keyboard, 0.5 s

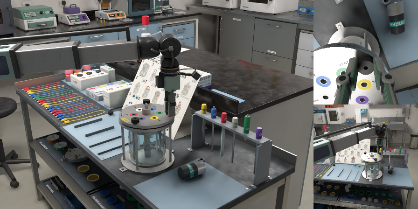R 38 503 1174, 0 100 0, 26 0 -97, 24. Base. Camera 1501, -1 38 93, 100 2 0

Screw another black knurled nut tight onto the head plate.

> q47 z12
